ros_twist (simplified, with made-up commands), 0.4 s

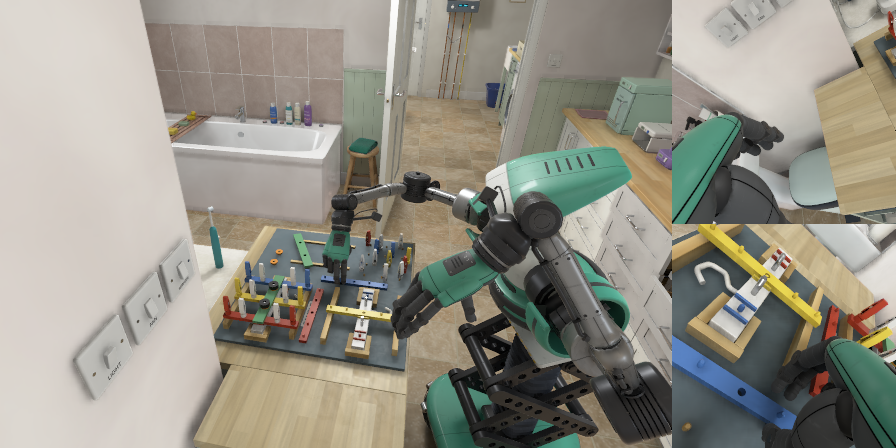R 562 -164 40, 0 0 -100, 28 96 0, 29, tips 15 24 124, 24 68 126, 7 69 125, -10 40 66, -21 39 60. L 472 346 365, 0 0 -100, -100 0 0, 96, tips 15 12 123, 21 -106 124, 4 -106 125, -13 -107 122, -28 -104 102. Base. Camera 671 795 831, -8 -84 -53, -100 9 1

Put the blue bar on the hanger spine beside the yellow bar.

right_twist: {linear: {x: -0.002, y: 0.001, z: -0.031}, angular: {x: 0.00, y: 0.00, z: 0.00}}
right_gripper: {position: 0.003}
right_thumb: {thumb_x: 0.000, thumb_y: 0.011, thumb_z: 0.000}
right_index: {index_x: 0.000, index_y: -0.017, index_z: 0.000}
right_middle: {middle_x: 0.000, middle_y: -0.015, middle_z: 0.000}
right_ring: {ring_x: 0.000, ring_y: 0.000, ring_z: 0.000}
right_little: {little_x: 0.000, little_y: 0.000, little_z: 0.000}
left_twist: {linear: {x: 0.000, y: 0.000, z: 0.000}, angular: {x: 0.00, y: 0.00, z: 0.00}}
left_gripper: {position: 0.096}
left_thumb: {thumb_x: 0.000, thumb_y: 0.000, thumb_z: 0.000}
left_index: {index_x: 0.000, index_y: 0.000, index_z: 0.000}
left_middle: {middle_x: 0.000, middle_y: 0.000, middle_z: 0.000}
left_ring: {ring_x: 0.000, ring_y: 0.000, ring_z: 0.000}
left_little: {little_x: 0.000, little_y: 0.000, little_z: 0.000}
cmd_vel: {linear: {x: 0.000, y: 0.000}, angular: {z: 0.000}}
